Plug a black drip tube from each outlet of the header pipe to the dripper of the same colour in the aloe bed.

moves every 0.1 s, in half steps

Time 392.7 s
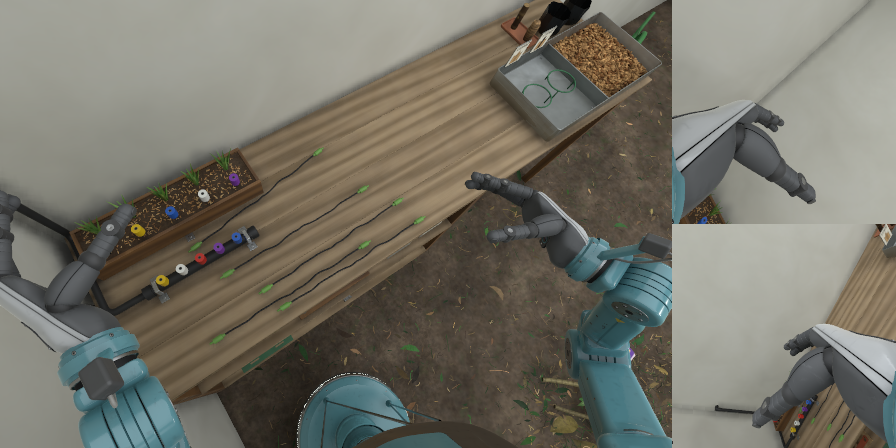C568 R564616307401495512510538592096t515488623i521606624m504606625e635674256 L439588291507492599600504493096t515512623i521394624m504394625e445662223

hold
Lm500502500
Li498500500m500519499
Li496500500m500544485
Li495500500m501556462
Lm502543456
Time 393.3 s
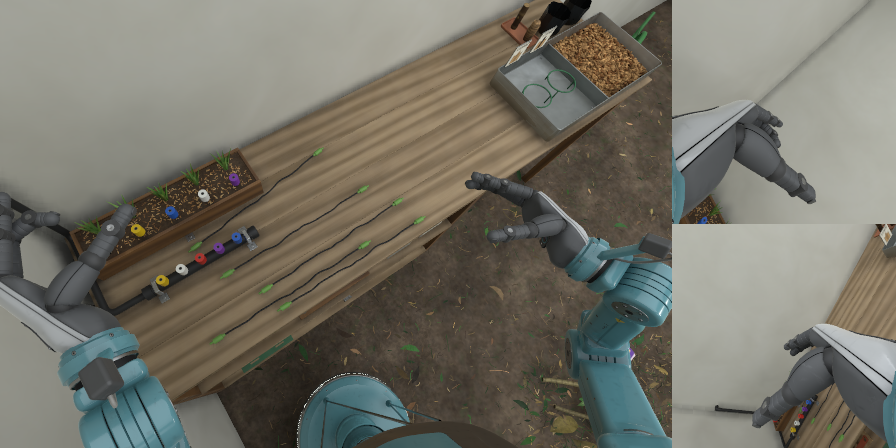C568 R564616307401495512510538592096t515488623i521606624m504606625e635674256 L439588291507492599600504493077t515512623i517395624m505446601e445662223

Li498500500m502520467
hold
Lm500502493
Lm500500495
Rm500498500
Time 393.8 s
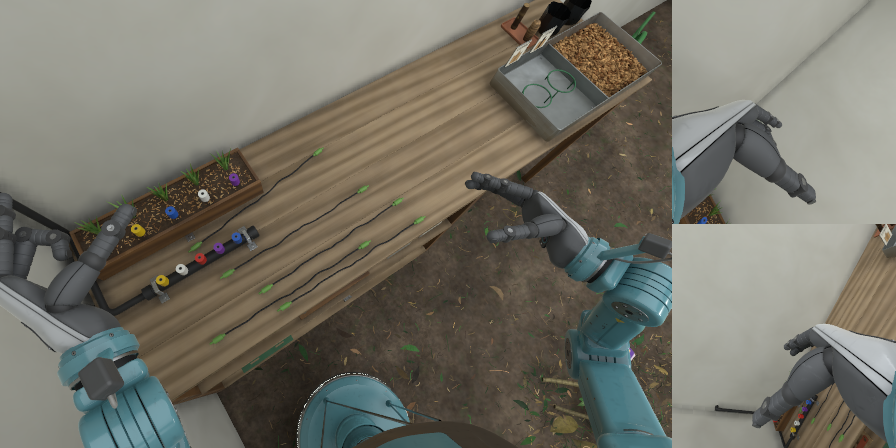C568 R564616307401495512510538592096t515488623i521606624m504606625e635674256 L439588291507492599600504493072t515512623i516395624m506457575e445662223

Ri498500500m500481499
Ri496500500m500456485
Ri495500500m501444462
Rm502457456
Rm502480467
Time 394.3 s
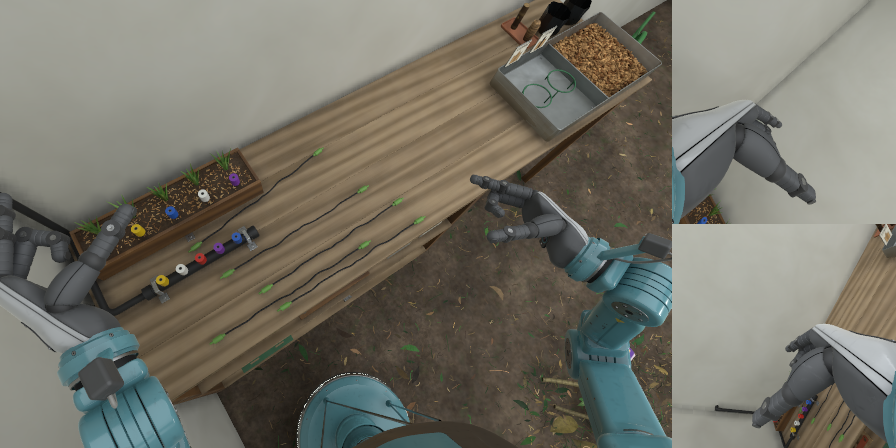C568 R564616307401495512510538592072t515488623i516604624m505546587e635674256 L439588291507492599600504493072t515512623i516395624m506456574e445662223

hold
Ri499502499m501498493
Rm500500495
R500502500 L500502500e507506504
R500510500e516502498 L500510500e521518512
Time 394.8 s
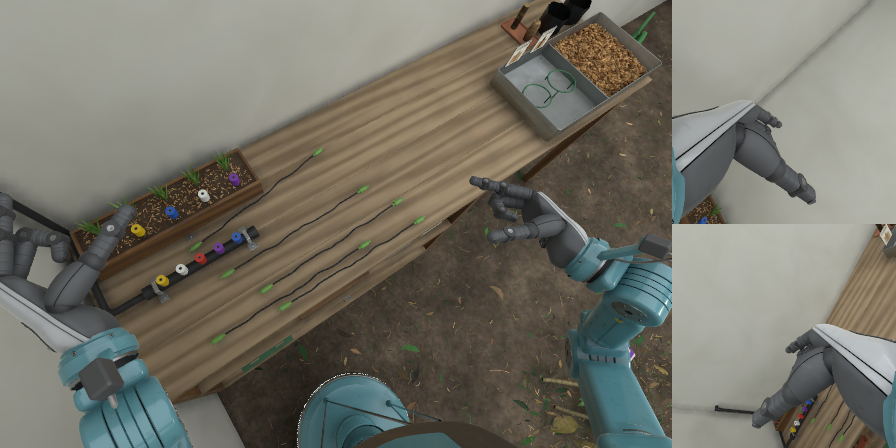C568 R564616307401495512510538592070t515488623i515603625m506544574e635674256 L439589291507492599600504493072t515512623i516395624m506456574e445663223

R500520500e525508497 L500520500e531532519
R501530501e525516497 L501530501e534542522
R501538501e521526498 L500540503e533548521
R499548501e521534495 L500548503e533556518
R497556500e520540491 L499556501e536560515
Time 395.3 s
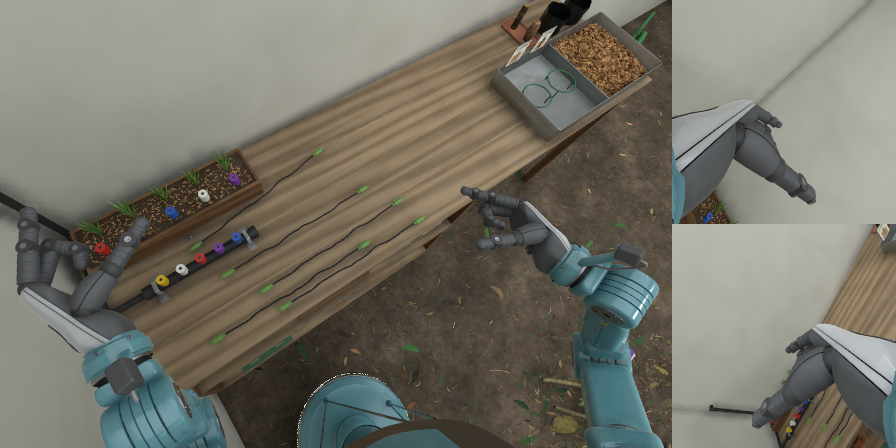C568 R564627307401495512510538592070t515488623i515603625m506544574e642680255 L439599291507492599600504493072t515512623i516395624m506456574e454674228

R500552500e515540493 L500552500e530556515
R500544500e511538500 L500546500e521548515
R500544500e510538501 L500544500e519546515
R500546500e510538501 L499546501e519548515
R500546500e510538501 L500546503e516546515
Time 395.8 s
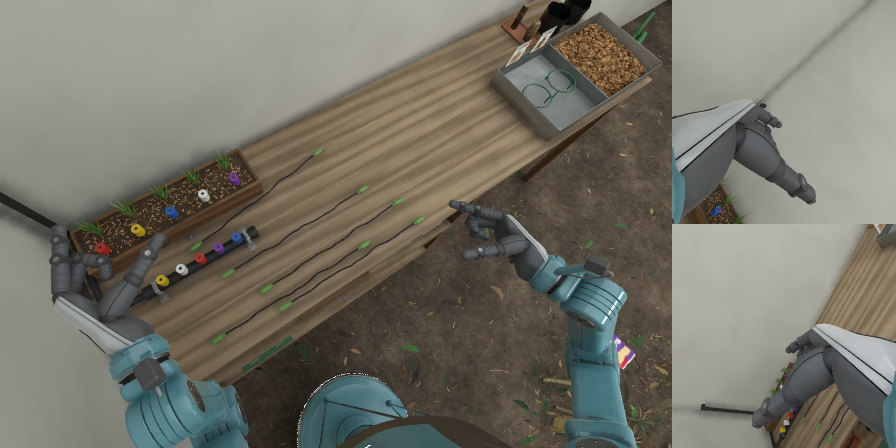C568 R564640307401495512510538592070t515488623i515603625m506544574e645690255 L439612292507492599600504493072t515512623i516395624m506456574e460689232

R500546500e509538503 L501544501e516546515
R500546500e507540501 L500546500e516546515
R501542501e507538504 L500542500e514542517
R499542501e507538504 L500542500e513542515
R499546501499500499500e506540503 L500544500e514544514
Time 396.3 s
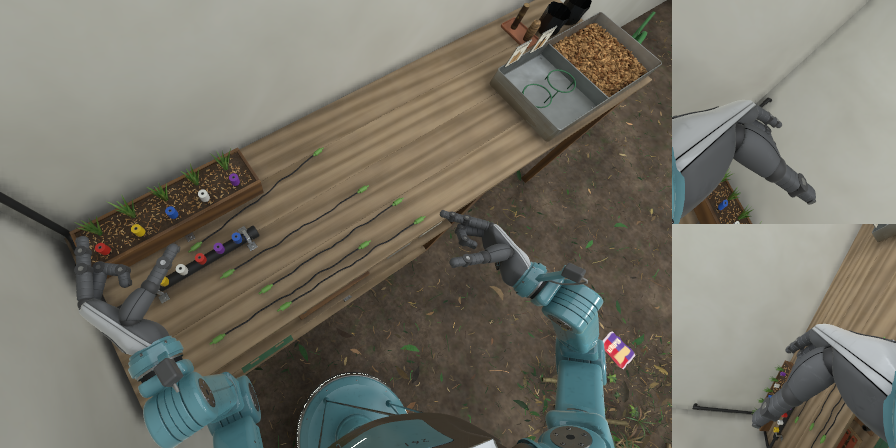C568 R563651307401495512510538592070t515488623i515603625m506544574e647701255 L439624292507492599600504493072t515512623i516395624m506456574e464701236

R499546504e503540506 L499544501e513542515
R499548507497500500500e501542504 L499542501e512540517
R499552510497500500500e499544504 L500542500e512540517
R497554511497500500500e499546504 L501542499e513540518
R497556511496500499500e497546506 L500542500e514540520
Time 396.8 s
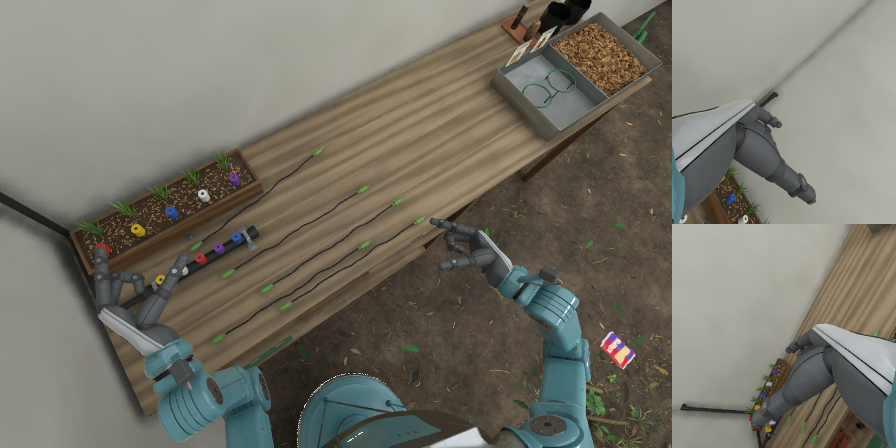C568 R563665309401496512510541591070t515488623i515603625m506544574e647713256 L439635292507492599600504493072t515512623i516395624m506456574e468712240

R496556513496500499500e499546507 L499542501e513540518
R496556513496500499500e497546506 L500544500e514540520
R496558513496500499500e499546504 L501542499e516538521
R497558511e499546504 L501540499e517536522
R497550511496500499500e499542510 L500536500e516530527
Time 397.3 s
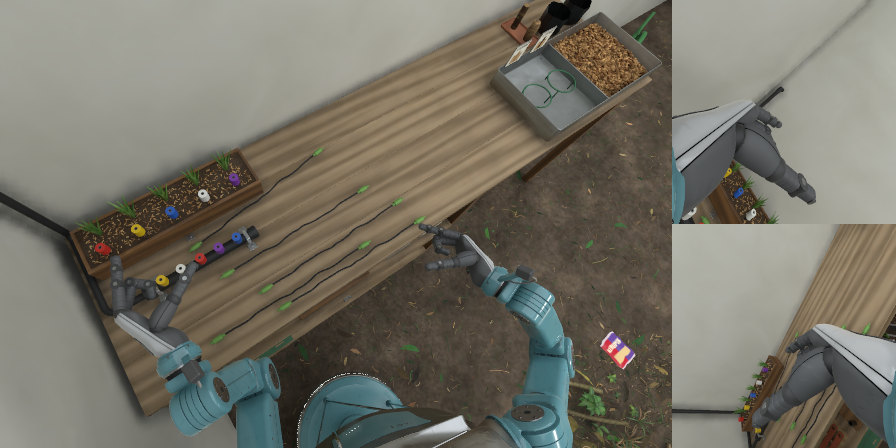C568 R562680312401498513510544589070t515488623i515603625m506544574e647725258 L439646292507492599600504493072t515512623i516395624m506456574e472723245

R497538509e500534517 L501526499e515522531
R497524506e500522511 L500516497e517510525
R499512501e500510503 L500506497e519502512
Re499502499 Le513498504
hold
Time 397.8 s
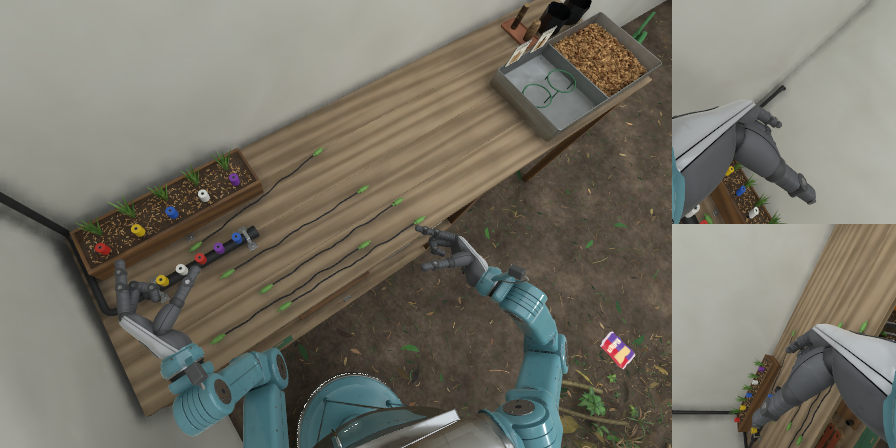C568 R562685313401498513511544589070t515488623i515603625m506544574e647730260 L439649291507492599600504493072t515512623i516395624m506456574e475725250

hold
hold
R496506507494498503500t500502501i500497501 L506504503499500501500t500498501i499502501e491504494
R486514517489494506500t500507502i500492501 L510508507494502503500t500493501i499507501e483506492
R468526530478488512500t500512501i500488500 L519514512489504506500t500488501i500511501e472508489
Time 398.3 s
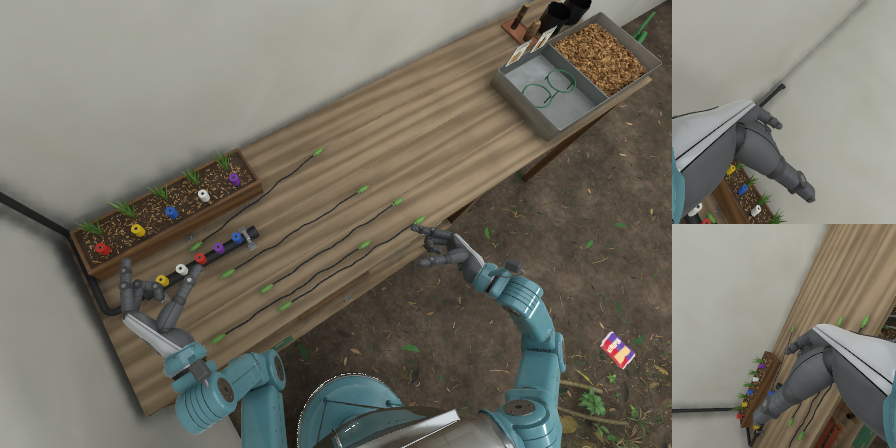C568 R559687316401496510506550586064t515491624i515597626m506544574e646731261 L441650292508495600600505492066t515509624i515400625m506456574e474726249

R451536539466482517500t500512501i500490498 L524520518483506509500t500487501i500513500e463508486
R431540539458476523500t500510499i500491492 L530528521478506512500t500489501i500513493e454508484
R416536535455470526500t500508495i500489484 L530532521476506513500i500513486e453506482
R406526526455468529500t500510489i501489484 L526536519475504515500t500499498i501512484e454504481
R400516517457470533500t501512483i501490489 L524540518475504515500t500496494i501510489e453502480
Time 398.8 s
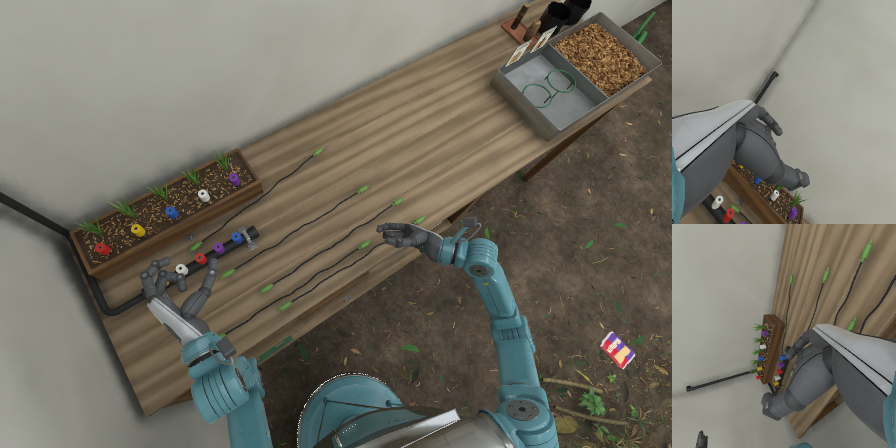C568 R539694323404473490473576558036t515510618i516578609m506544574e630735270 L448659297511517598598514486042t515496625i516422610m506456574e463728245

R400502509455474535500i501490496 L521542515475504515500t500492487i501510495e452500478
R402490506455476535500t501511491i501493499 L517542514475504515500t500489483i501509499e453498480
R410480507454480536500t501510497i501495500 L514544511475504515500t501490486i501506499e467500482
R417474508452484538500t500505499i500497499 L513546510475504515500t501490493i501504500
R427468512452488538500t500508498i502489496m500500498e422504505 L509546508475504515500t501491497
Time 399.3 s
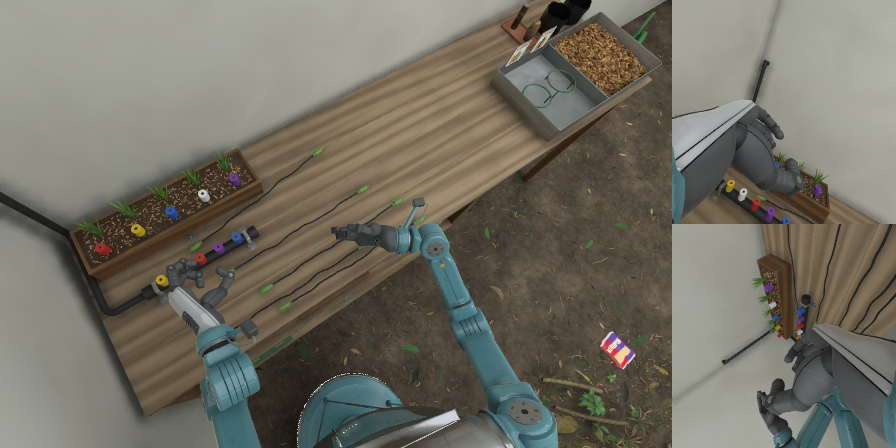C568 R515688325421439492439577516018t517523606i517569607m506544574e605739275 L452671300510540591595523479021t517481607i517432608m506456574e454728240

R435466518450492538500t499500500i500498501m500499500e451494511 L507546507473504516500t500498499i501504499
R447468523447496535500t500501500i500501501m500500501e475486515 L506548506473504516500t500492497i501511495m500500498
R457470530447498532500t501501500i500500501m500500501e486482517 L506548503476502516500t500499500i499499500m500500501
R467474534447500532500t502511497i502490496m500500498e492482517 L503550500476502516500t500497500m500500501
R474478539445504531500t501501500i500499500m500501500e496482518 L500550500475504515500t501499501m500500501
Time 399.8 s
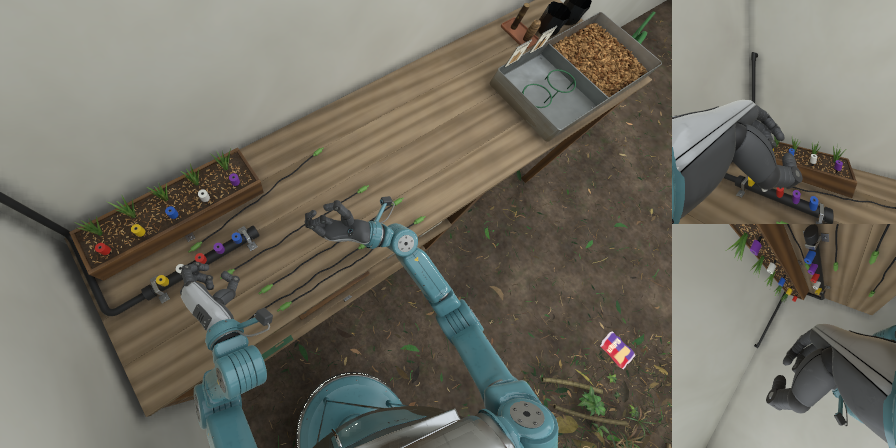C568 R503679334443422525418553481007t518530605i519561605m506543573e596735279 L453685301505561579591530471015t517475606i517434607m506457575e450730236

R482486544444506529500t500499501i499504501m500500501e495484514 L499550499475504515500
R488492547444508529500 L499548496475504515500
R494498547445508528500i499504501 L497548494475504515500
R498506548444508526500 L496550493475506515500
R502514549442510525500 L496550493475506515500
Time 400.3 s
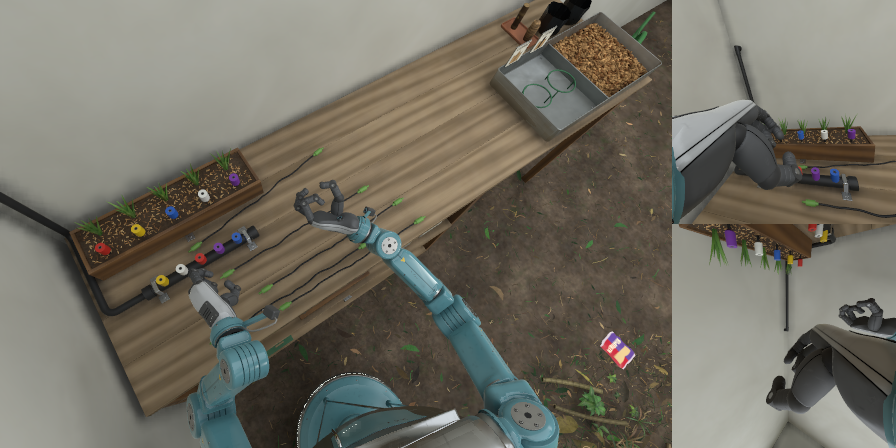C568 R502679348465435567407517468013t517527606i517567607m506543575e594732281 L452699299499578563585534459014t517473606i517432608m506457574e447732232

R506520548442512525500 L494550492473506513500
R513528546442512525500 L493550490473506513500
R518536545442512525500 L494550489475506515500e515522487
R520546539441514524500 L491550486475506515500e544538492
R522552535442516522500 L493548485473506513500e549538492
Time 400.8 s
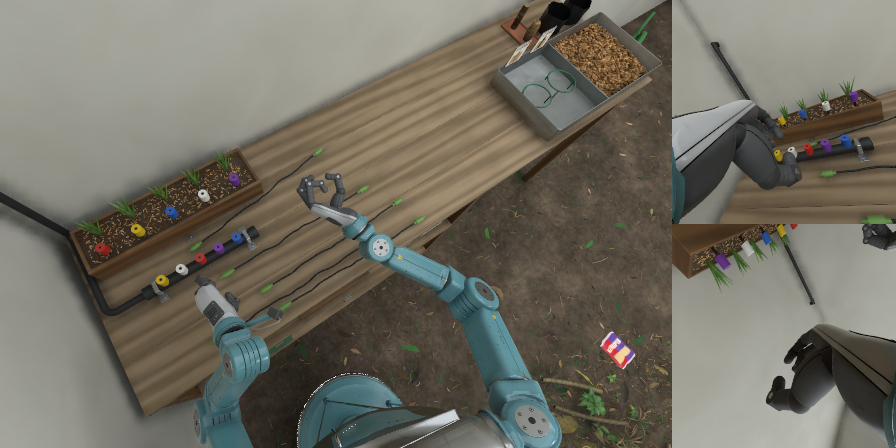C568 R506690360486473595404482481013t517527607i517567608m506543575e601721289 L450713295491590542578533447014t517473606i517432608m506457574e449737228

R523556528442518522500 L491548483473506513500e539530488
R523558522442518522500 L490548482475508512500e529526484
R526564514444518521500 L488548480475508512500e525524483
R528568508444520521500 L490546479473508513500e521520481
R533572501442522519500 L491546478473508513500e517518480
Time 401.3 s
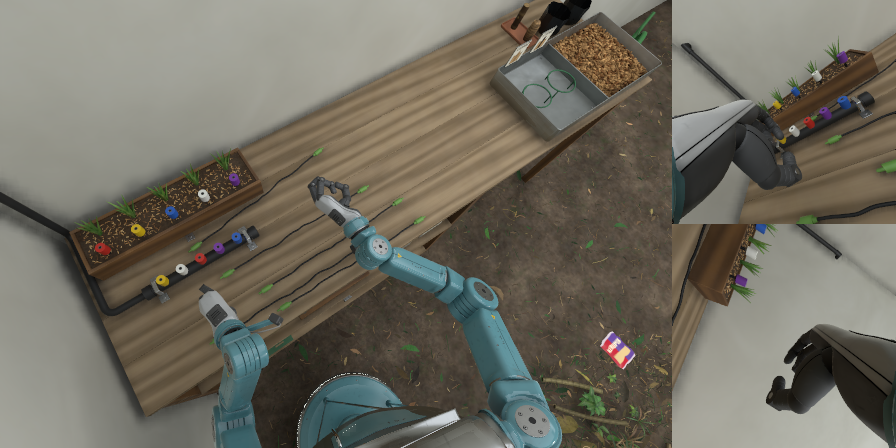C568 R514709365504524597409461513013t517527607i517567608m506543575e600721289 L447726289483596521570526434014t517473606i517432608m506457574e457744223

R534574491444524518500 L490546476475508512500e514518480
R537576482444526515500 L488546475473508510500e512518479
R538576475444528515500 L488544475473510510500e512516479
R542574465445530514500 L488542475473510510500e511514477
R543574455446532509500e488528480 L488542472475510509500e508514474
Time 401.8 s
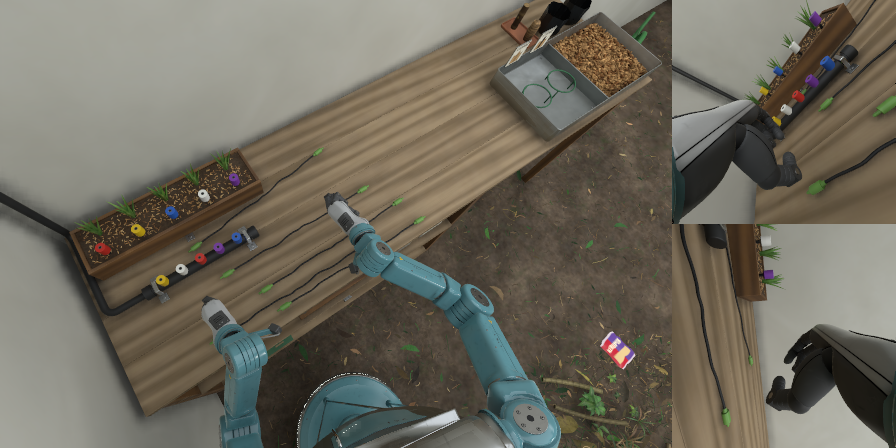C568 R525731358519569569422467554013t517527607i517567608m506543575e599726286 L444738281475597499562515423014t517473606i517432608m506457574e461748217

R546570447446532506500 L490542470475510509500e507514473
R549566441446534504500 L488542469475510509500e507512473
R550556440452534501500 L488536472476510507500e505510477
R544544443460530498500 L490530476479508507500e504508482
R533530457472522498500 L493522482485506504500e503506486
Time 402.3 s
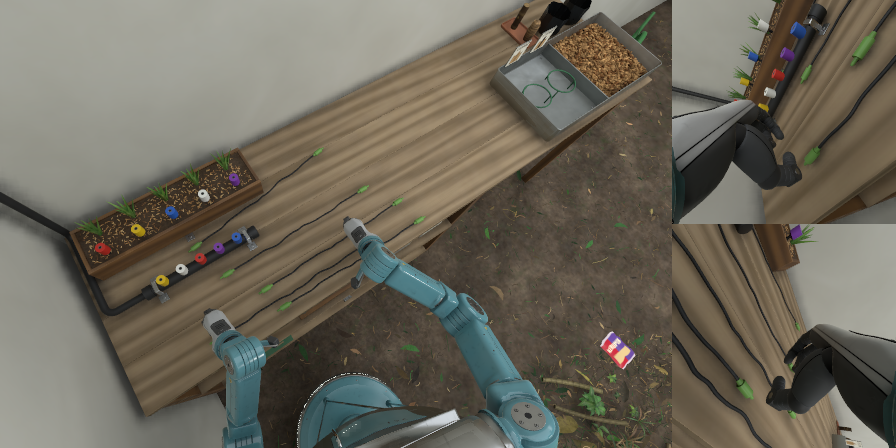C568 R538746341531591528442495581014t517527607i517567608m506543575e598732282 L441747273467593481554502416014t517473606i517432608m506457574e462752211

R521518473483514497500 L497512489490504502500
R510508487 L500506494
R503502497497502500500
L500500500
hold
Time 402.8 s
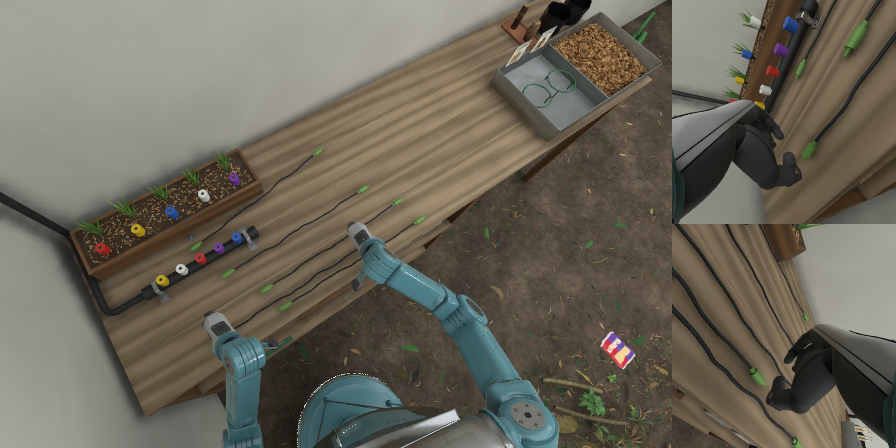C568 R540748338533592521446500584014t517527607i517567608m506543575e598733281 L441748272467592479554500416014t517473606i517432608m506457574e462752210

hold
L494520500501498501500
L490542499501496501500
L490550496
L494544497500498500500
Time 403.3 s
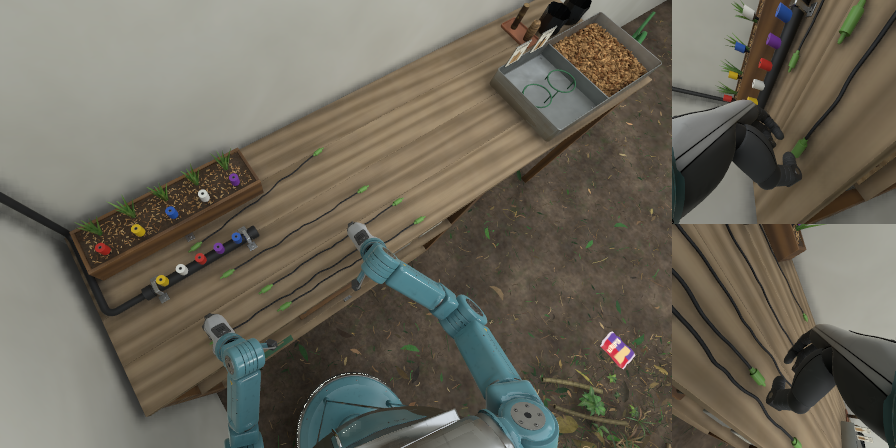C568 R540748338533592521446500584014t517527607i517567608m506543575e598733281 L439756271467592479555500417014t517473606i517432608m506457574e463754205

L497538500
L500532500
L500526500
L500520500
L500512500
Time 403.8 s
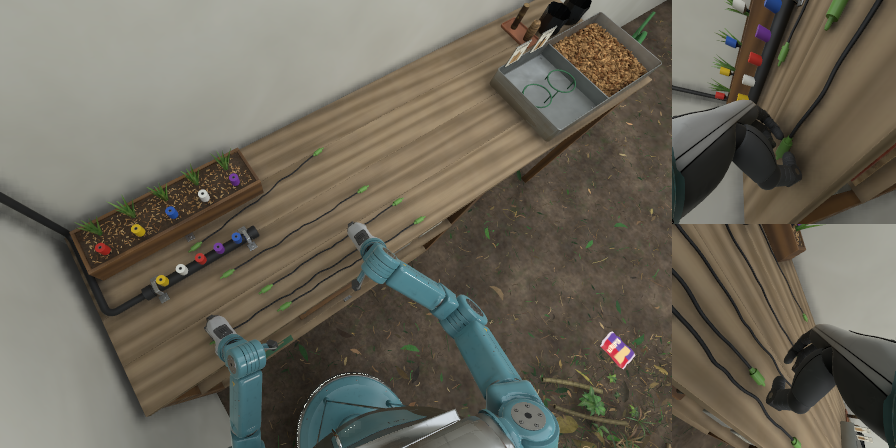C568 R540748338533592521446500584014t517527607i517567608m506543575e598733281 L439762271467592479556501417014t517473606i517433607m506457574e465755200

hold
Li500500501
hold
R500504500 Lt500501501
R506522503
R511540505500500497500 L501508499
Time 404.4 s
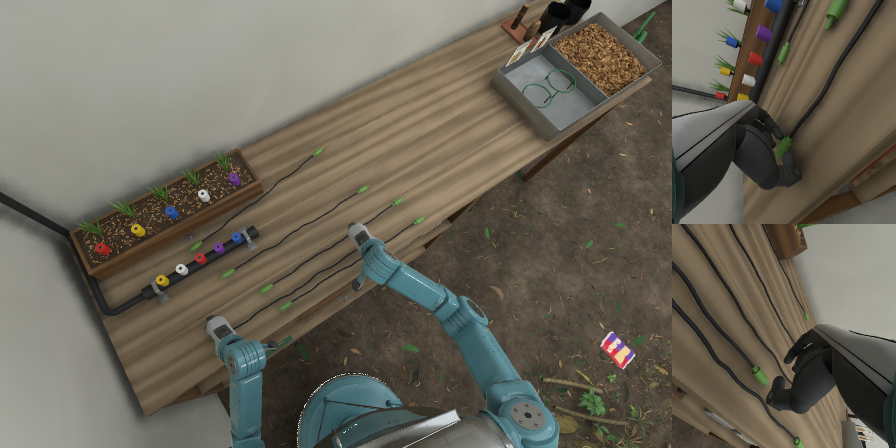C568 R541751338533592521446500584014t517527607i517567608m506543575e598733280 L439762271467592479556501417014t517473606i517433607m506457574e465755200

R511548505496498496500
R506544506491498494500 Li500500502
R500538506487500493500 L501506499497500500500
R496530507489500492500 Lt500501502
R492518511493500496500 Lt500501501
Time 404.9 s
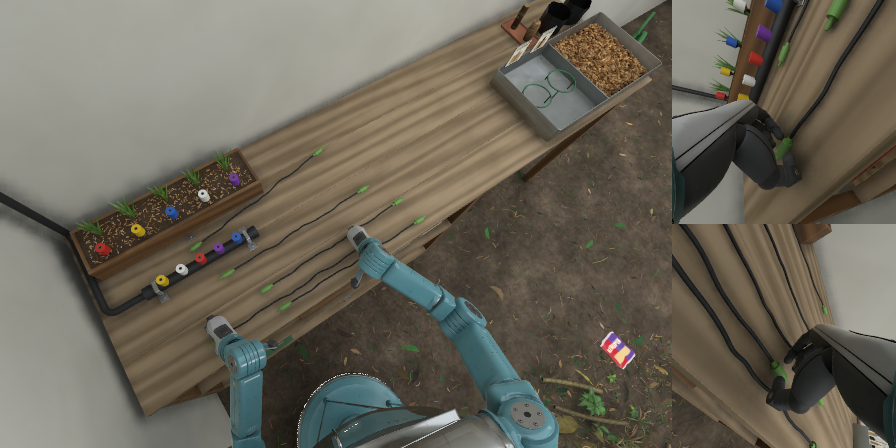C568 R542761340539591514446510583014t517527607i517567608m506543575e598734279 L439762272467592479556501417014t517474607i517433608m506457574e465755200

R490506516 L503506497497502500500i500499501
R488500519
R488500519 Li500499501
R488500519 L501506499497500500500
R489500517
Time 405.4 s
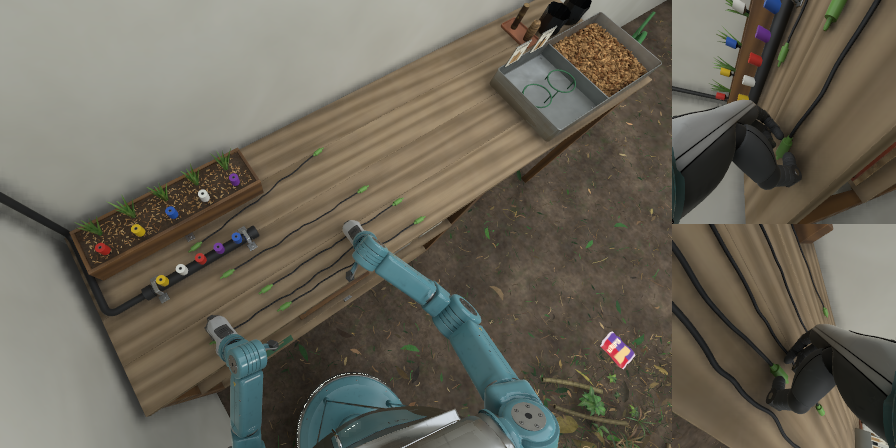C568 R539761344538591513446511583014t517527607i517567608m506543575e594732281 L439762271466592479555501417014t517474607i517432608m506457574e465755200

R493502510503500500500 L501504499
R496502504504500501500
R496502501506500503500 L501504499499500501500
R497502500506500503500
R499502499507500501500 L501504499t501501500
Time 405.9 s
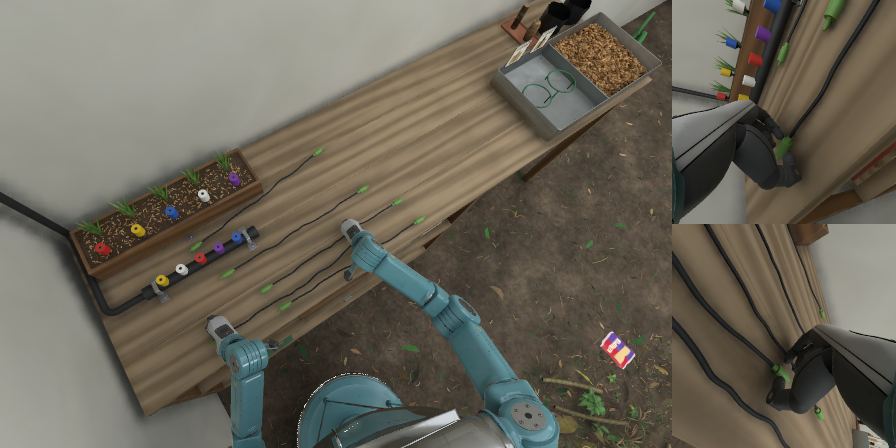C568 R538762345537591517445506584014t517527607i517567608m506543575e593732281 L439762271465591478556501417015t517474607i517432608m506457574e465755200

R499502499
R499502499504500501500
R499502499506500503500 L501504499497500500500
R499504499506500503500 Li500501500
R499504499506500503500 L501502499
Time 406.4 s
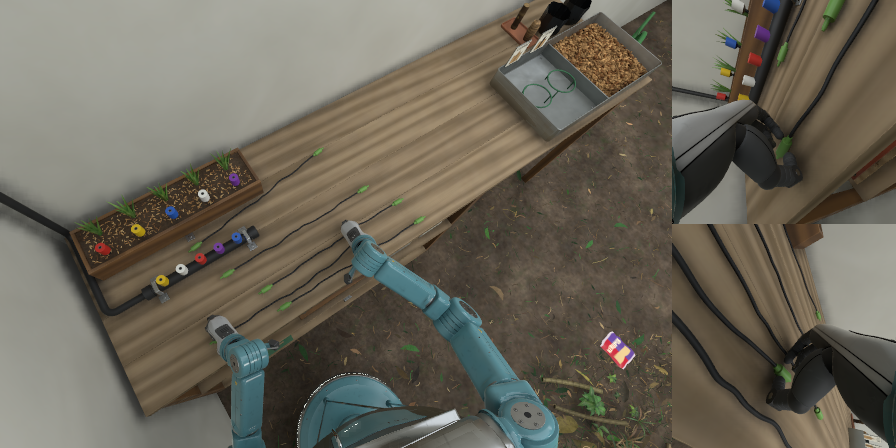C568 R537762345535591522445501584014t517527607i517567608m506543575e595734279 L439762271465591478556501417015t518474607i517432608m506457574e465755200

Lt500499500
hold
hold
R500500500499500501500t500505500i500495500 L500502500500500497500t500495500i501506500
R499500499497500503500 L500502500501500496500
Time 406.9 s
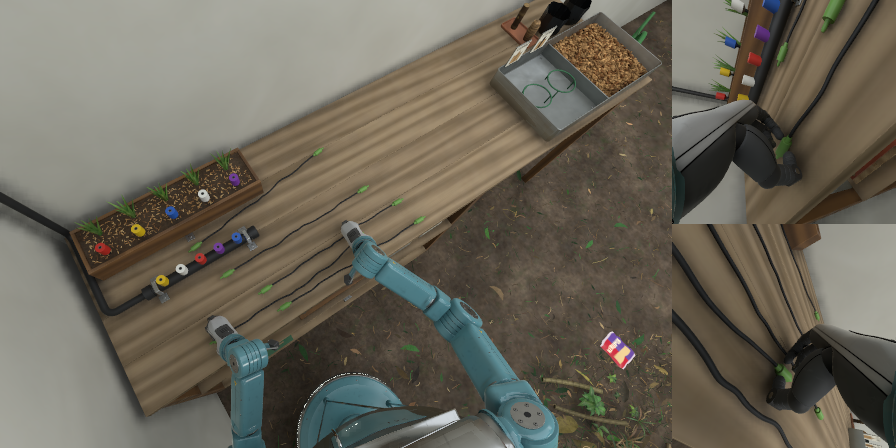C568 R537762345534591522445500584011t517528607i517566608m506543575e595735279 L439762271466591478556501417011t518472607i517434608m506457574e465755200

hold
Ri500495500 Li501505500
Rt500501500i500495500 Lt500499500i501505500
Rt500501500i500495500 Lt500498500i500505500
Rt501502500i501494500 Lt500497500i500505500
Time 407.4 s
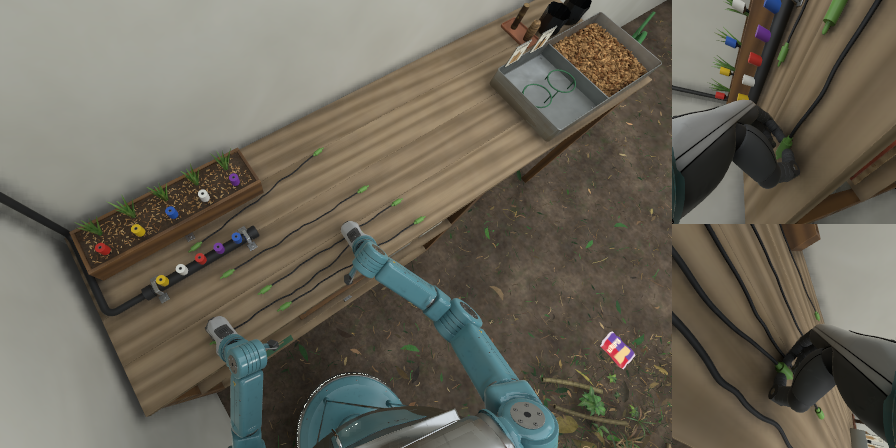C568 R537762345533592522445500584005t517532607i518561608m506543575e595735279 L439762271467592478556501417005t518468607i518441608m506457574e465755200

Rt500501500i500499500 Lt500497498i500504498
Rt501509495i502490494m500500498 Lt502487493i503512493m500500497
Rt502519489i504481487m500500497 Lt503479486i505519485
Rt504525483i506476481m500500497 Lt503479487i504519486m500500497
Rt503524485i505476482m500500497 Lt503478487i502521485m500500497
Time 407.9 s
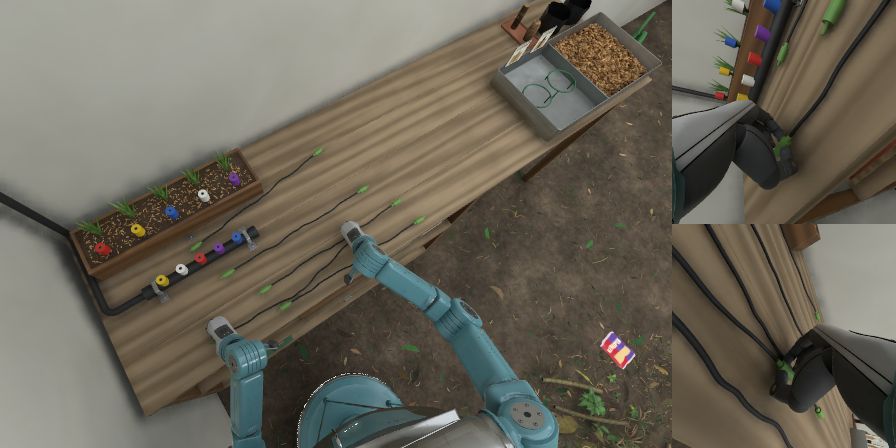C568 R537762345533592522445500584000t518535604i518558608m506543572e595735279 L439762271467592478556500417001t518465604i519442607m506457571e465755200

Rt503523486m500500497 Lt502483491i503519488m500500497
Rm500500497 Lt502487493i503515490m500500497
R497494500i505476483m500500497 L501492501t502489495i503514492m500500497
R494480497m500500497 L507474504t502487493i503516490m500500497
R489464495i505476483m500500497 L512456514t502490495i503513492m500500497
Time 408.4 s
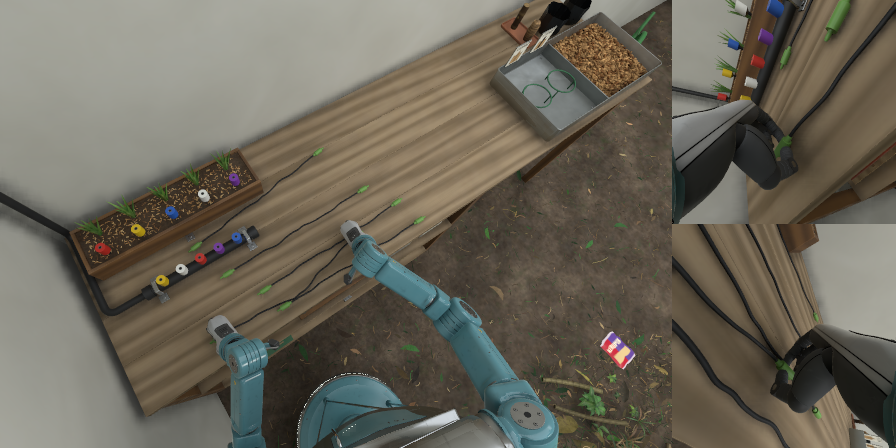C568 R536759344534592522445500584000t518536605i518559608m506543567e595734279 L440759272467592478556500417001t518465605i518442607m506456566e465755202

R486454495t502518489i504479486m500500497 L510452527t501493497i502510494m500500497
R484452496500500503500t502514492i504482489m500500497 L505456538503500494500m500500497
R484454499502504510500t501510495i502486492m500500497 L498464545510500484500m500499498
R484458502502508516500 L495472548515500476500
R483462503502512518500i501487492m500501498e493488510 L494478552519500474500e491482536
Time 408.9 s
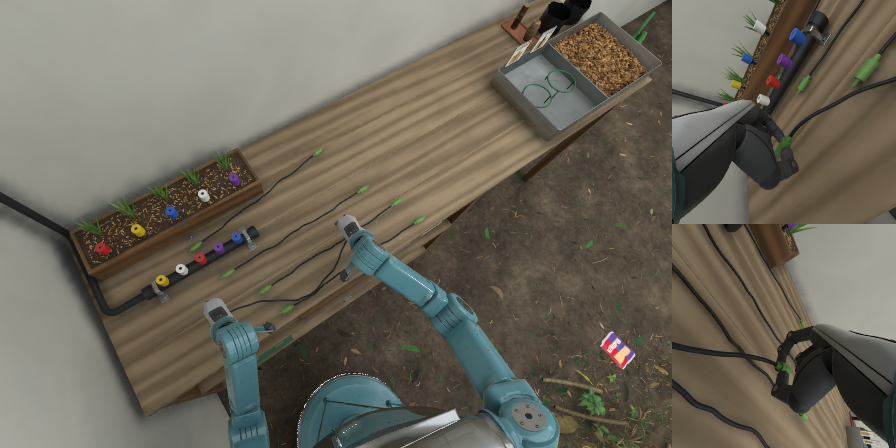C568 R532747344527594521449495586000t516536605i528556608m506543563e591731282 L441749283479597486556500417002t518466605i518442607m506456563e466751216

R484460499502514521500e504482515 L495480557519500474500e471476530
R486448489503516525500e514480517 L494480561518500473500t501491496i503512493m500499500e464472529
R488442478503518531500t505510495m500501500e517486511 L504478568521500470500t501488494i503514491e465470530
R493452473503518534500e514504500 L517474575525500466500t501486492i502516488e469470532
R500462472503518534500i493488492e511518489 L529472573525500463500t503483490i499517487e482476530
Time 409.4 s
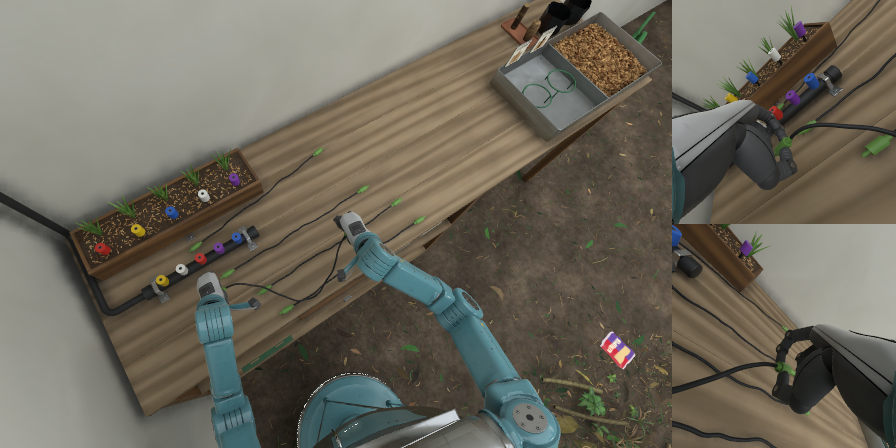C568 R528735339504598522466481592000t516536605i528556608m506545562e593728284 L443743302506600504556500417002t517465605i520442607m506455563e457744224

R502466469503520534500 L539472566526500461500t504481489i502520485e493482521
R504464462503520534500t505511495 L549474556528500460500t504480488i504522483e496490510
R504460456503520534500 L559474549528500460500e500498503
R505460455503520534500t504514493i499484490e511512491 L569474544526500459500e507504501
R506460453505518532500t504516491i500482488e513506496 L578472543526500461500t504481489i505521484e508504500
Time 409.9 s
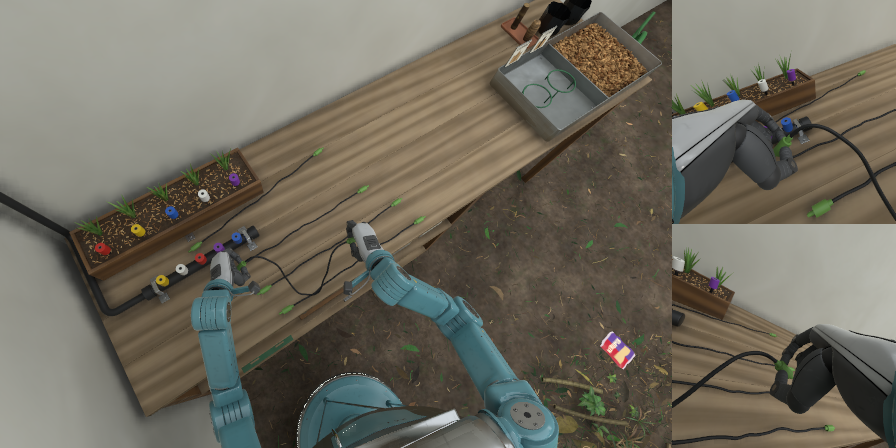C568 R528724329478594526491471595001t518535605i521558609m506545562e595733280 L460735317540587527556500417001t517465605i519442607m506455563e457741228

R508462455503518531500t504519489i501480486e501512490 L581474540525500463500t503483491i504519486m500500499e503504494
R504466459502516527500t504521488i503479485e494512489 L577476536523500464500t502487494i503516489e498504493
R502472466502514521500t504523485i505477483e499502496 L563480530519500469500t503486493i504517488e506506494
R502480475502510516500e503498503 L550486523515500476500t503483491i504519486e511506497
R501486484500506511500t503520489i504481487m500500499e504498504 L533492515511500486500e506506497
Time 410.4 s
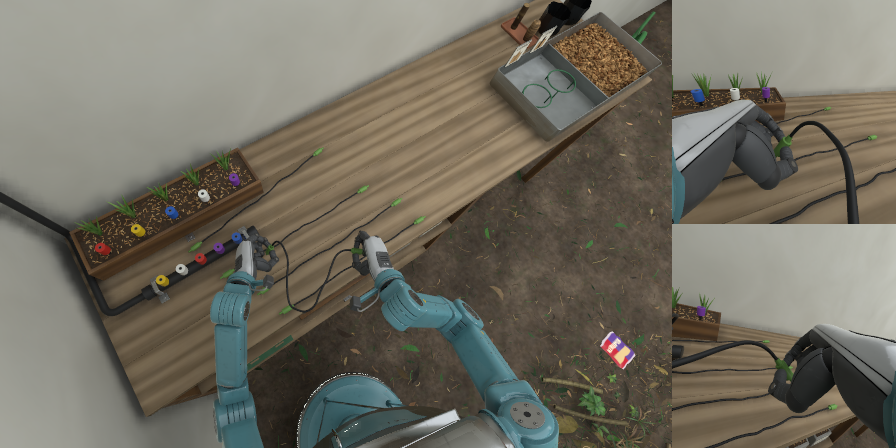C568 R529717320462587532509469595001t520535605i518558608m506545562e596735278 L478729326561567541556500417002t518465605i519442607m506455562e458742227

R500494494500502506500t502516492i504484490m500501498 L514496508506500494500t502487494i503516489m500500499e500502497
Rt501512494i503488493 L501498501t502491497i502512492
Rt501511495m500501500 Lt502494498i502511493
R500502500m500499501 Lm500500501
Ri497486491m500499502
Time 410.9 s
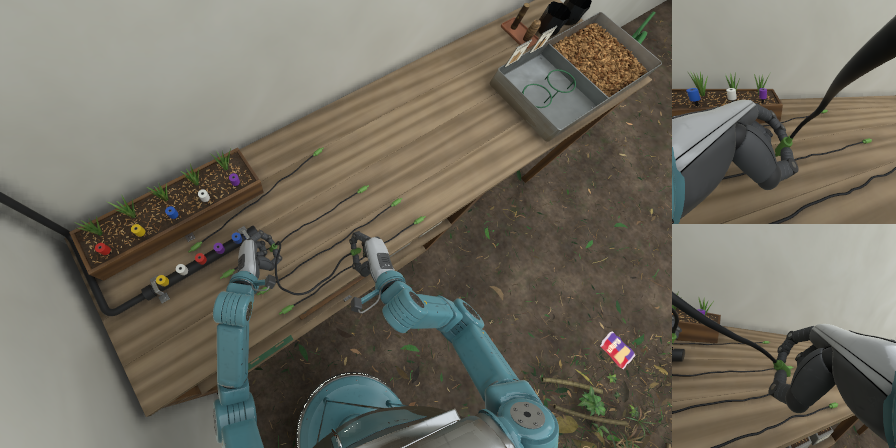C568 R529716319461586532510469595001t519535605i526557609m506546561e596735279 L479729326562566542556500417002t518466606i521442607m506455562e458742227

hold
R499500499
Ri501488493
hold
hold
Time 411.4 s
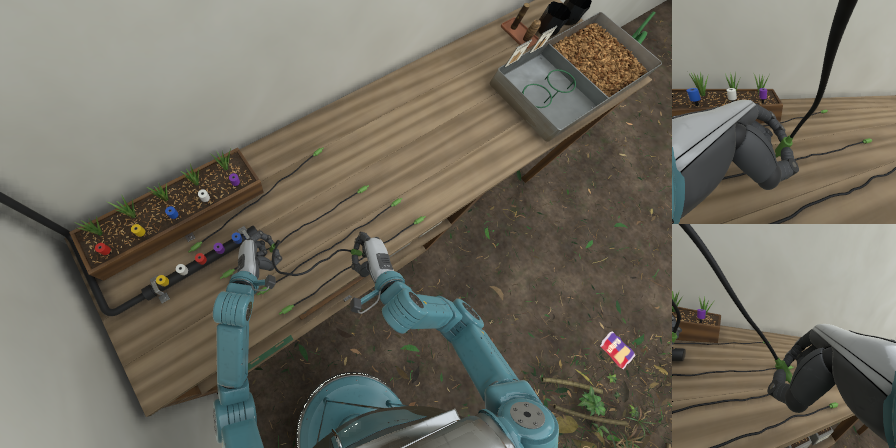C568 R528716319461586532510469595002t521535606i518558609m506545562e596735279 L478729326562566542556500417003t518466606i521442607m506455562e458742227

B501499502
B503497509
B507493521
B511489533
R500502503 B515486543
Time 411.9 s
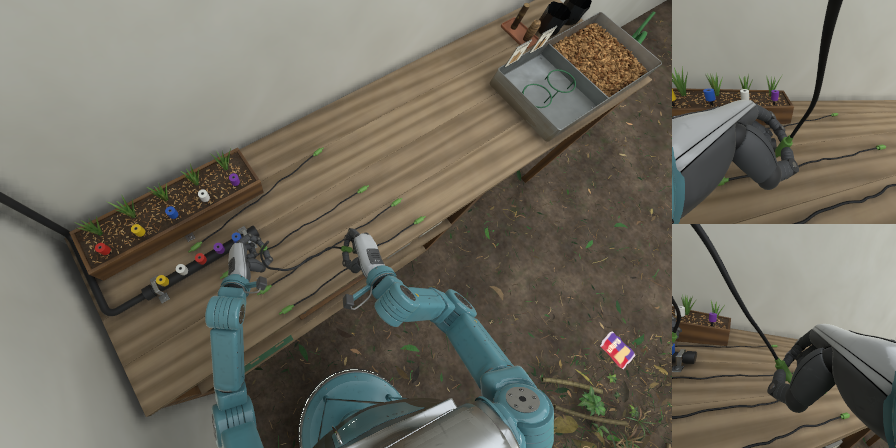C568 R521716322459586529502469595002t521535606i518558609m506545562e592735285 L470729325559566547562500422003t518466606i521442607m506455562e458742225

B519483552
B522480560
B524478566
Rt500512494 B525477571
Lt502492496 B527476575
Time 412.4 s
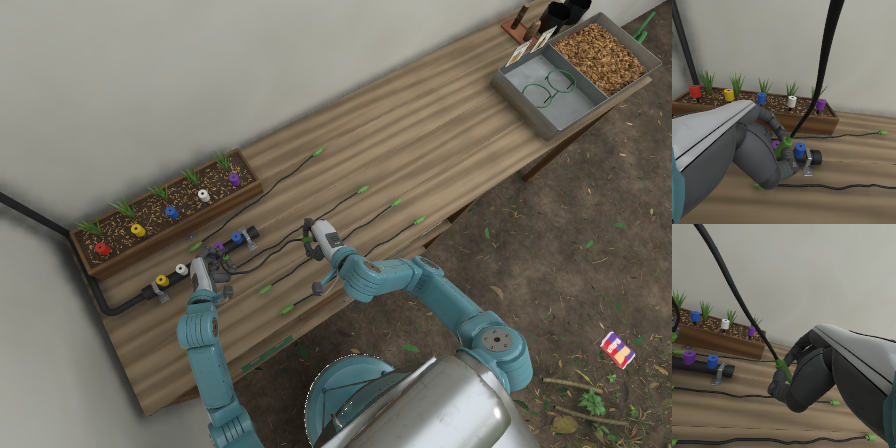C568 R495716327453586518479469593002t521535606i518558609m506545562e575735308 L445729318545566560580500439003t518466606i521442607m506455562e458742218

B528476577
B527476576
B526476574
B525477571
B524479565
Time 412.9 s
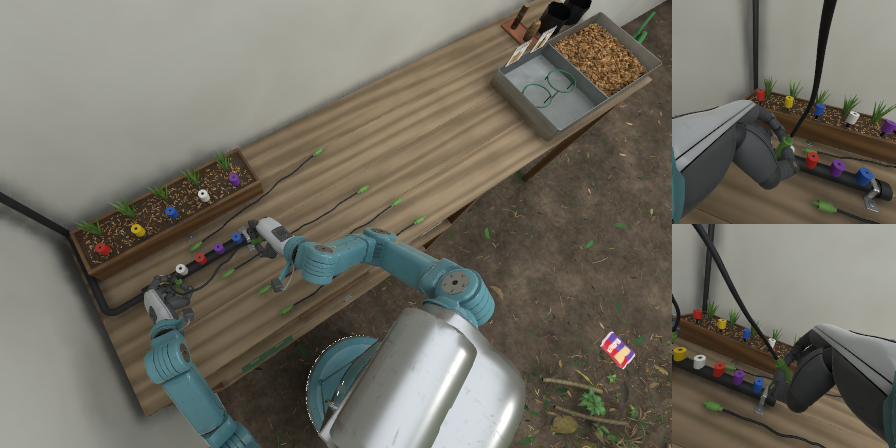C568 R464716325450586504454469583002t521535605i518558609m506545562e546735329 L420729302527566570593500464003t519466606i521442607m506455562e460742209

B521482558
B517484549
B514487540
B510490529
B506494518
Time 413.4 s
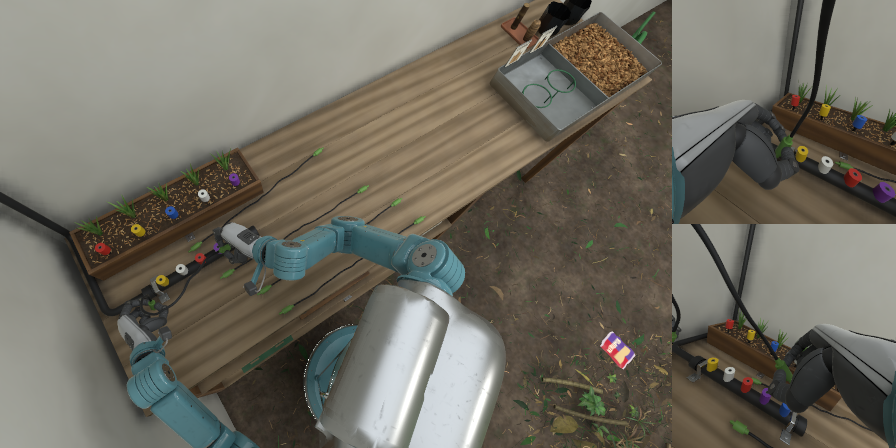C568 R448717320450587496441469575002t521535605i518558609m506545562e526735338 L407729290515566574598500479003t519466606i521442607m506455562e462742205

Rt499512494 B502498507
hold
L500500500
hold
hold
